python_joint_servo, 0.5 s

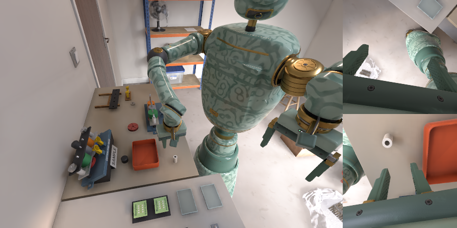R joints 92 -2 -105 75 122 -99 34, 439 39 975, -3 -13 -99, 96 -27 1, 39. L joints 72 87 -44 130 159 -140 100, 301 380 1176, 0 0 -100, 0 -100 0, 110. Torso joints 398. Base. Camera 695 433 1528, -43 -65 -63, -84 54 2
right.servo_j([1.600, -0.043, -1.833, 1.311, 2.125, -1.731, 0.590])
right.gripper.move(0.039)
left.servo_j([1.261, 1.512, -0.766, 2.271, 2.775, -2.446, 1.738])
left.gripper.move(0.110)
torso.move(0.398)
base.move(0.000, 0.000, 0.000)

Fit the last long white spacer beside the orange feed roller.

right.servo_j([1.543, -0.107, -1.796, 1.221, 2.017, -1.607, 0.621])
left.servo_j([1.260, 1.512, -0.766, 2.270, 2.775, -2.445, 1.738])
